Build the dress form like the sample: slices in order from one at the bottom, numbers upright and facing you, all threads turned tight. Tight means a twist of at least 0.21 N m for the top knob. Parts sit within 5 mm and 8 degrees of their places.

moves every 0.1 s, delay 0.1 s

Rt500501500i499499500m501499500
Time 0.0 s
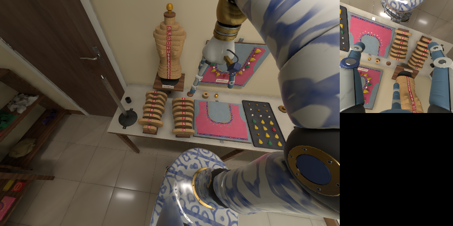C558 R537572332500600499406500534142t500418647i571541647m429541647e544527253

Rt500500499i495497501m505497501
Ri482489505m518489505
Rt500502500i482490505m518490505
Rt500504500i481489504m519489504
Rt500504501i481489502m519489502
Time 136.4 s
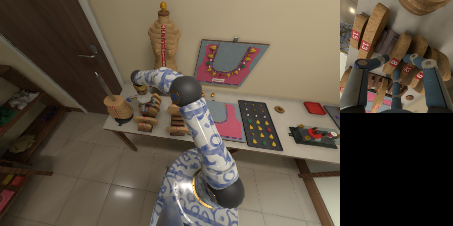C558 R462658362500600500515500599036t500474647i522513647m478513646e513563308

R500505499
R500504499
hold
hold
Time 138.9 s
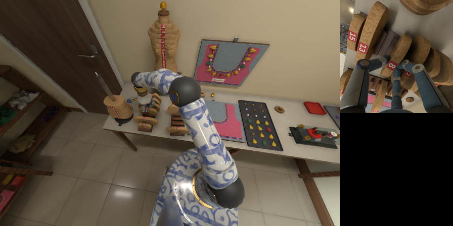C558 R462660362500600500515500599012t500477647i501507644m490508643e512564308

R500499500500501500500t500527486i478479478
hold
R500497499
R501490500
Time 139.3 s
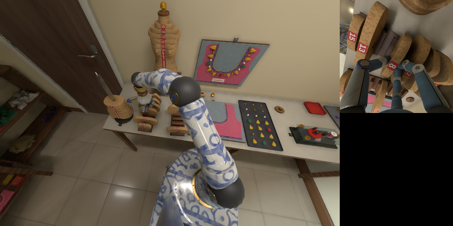C558 R462660362500600500516500599012t500478646i501507645m490508642e512564308

R500483501
R499473501501500499500
R496465500503500499500
R490458494508500498500i480478479
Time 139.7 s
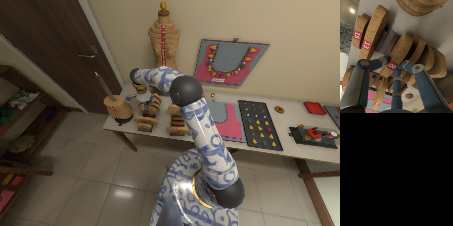C558 R462653362500600501516499599012t500478646i500507644m490507642e513561306

R485453489512501497500
R481452486515501496500
R479455487517501496500
R479457490518501496500
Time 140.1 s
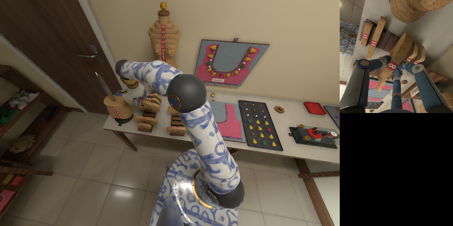C558 R456634359504598517516482597012t500478646i500507644m490507642e511552295

R481459493518500496500
R482460497518500496500i480477479
R483461501519501496500
R484463505519501496500
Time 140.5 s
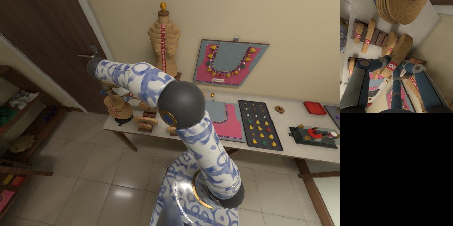C558 R447615357510590543515456589012t500478646i500507644m490507642e506546283

R484464507518500497500
R485466508518500497500
R485467508519500497500i481476479
R485469507519499497500
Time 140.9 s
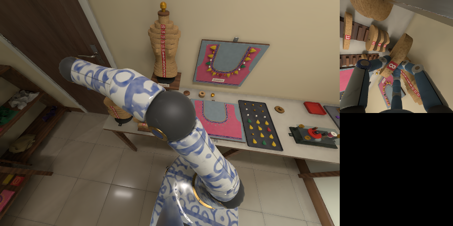C558 R441599360515574565513433573012t500478646i500507644m490507642e501547277

R484471506519499498500
R483474503519500498500
R481477499519500497500
R479480494519499497500
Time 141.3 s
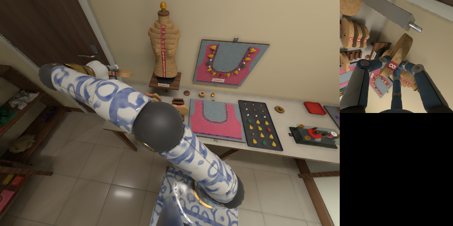C558 R434585363517552583510415551012t500478646i500507645m490507642e495550273

R478483489518498497500t499527485i482475479
R476489485518498497500
R475494482519499497500
R475500480518499497500
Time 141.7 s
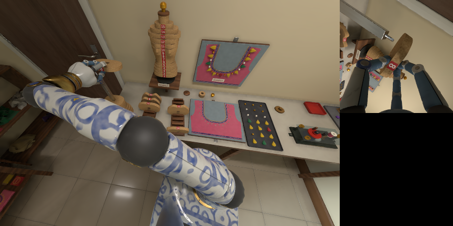C558 R424577360517527595505404526012t500478646i500507645m490507642e487555267

R476504479516498497500
R482506483512499497500
R488506488508499498500t499528485i483475480
R494504495
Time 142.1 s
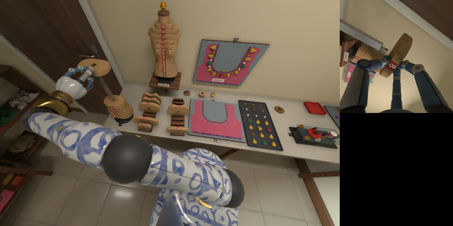C558 R413578351516502599500400502012t500478646i500507645m490507642e478564260

hold
R501500500501500500500
R501499500
hold
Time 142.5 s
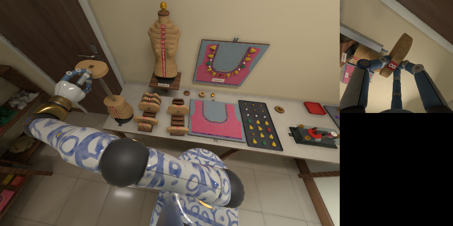C558 R412578350515500599500400500012t500478646i500507645m490507642e478564260

hold
Rt499528484i484474480
hold
hold
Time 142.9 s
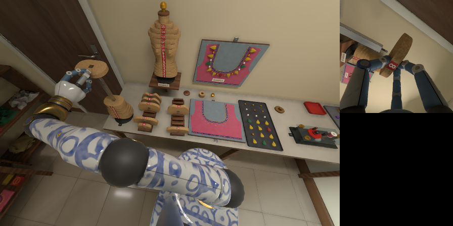C558 R412578350515500599500400500012t500478646i501507645m490507642e478564260

R500505501498500498500
R500510502496500496500
R500514502497500496500
R501515501498500498500
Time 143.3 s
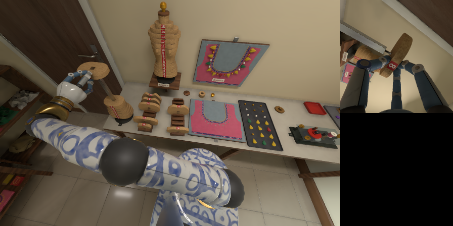C558 R412581351515502599496400503012t500477646i501507645m490507642e478565260

R500515500t499528485i485474481
R500515500
R500514500
R501512500
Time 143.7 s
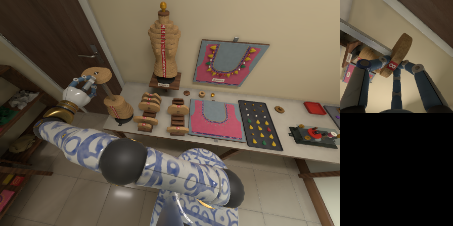C558 R412588351515503599495400504012t500477646i501507645m490507642e477566261

Rt499528484
R500501500
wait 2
Rt499528484i486473481
hold
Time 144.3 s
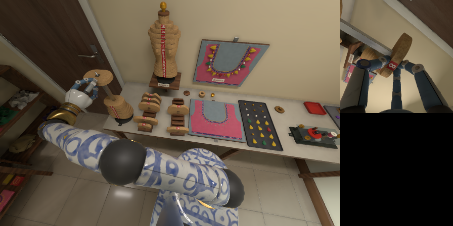C558 R412591351515504599495400504011t500477646i501507645m491507642e476567261

hold
R500500500t499516494i491486492m511493494
R500501500t500501500i499500500m500500501
Rt500499500i500501500m499501500
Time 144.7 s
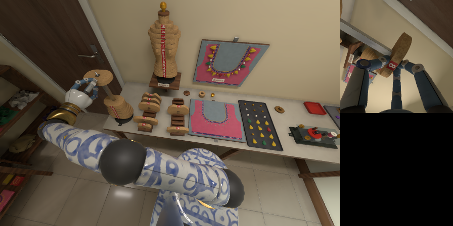C558 R412591351515504599495400504012t500477646i501506645m491507642e476567261

Rt500499499i501501499m499501499
R501500500t500499499i502500499m499501499
R501501500t500498499i502501499m498501499
R500506500t500496500i509502501m495502502
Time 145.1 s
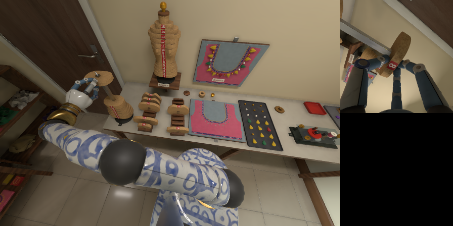C558 R412591351515504599495400504017t500474647i503508645m489509643e476567261

R500513500t500496500i516505501m493503503
R500524500501500501500t500498500i516504501m493503503
R501535500i511503501m495502502
R500544500501500502500m497501501
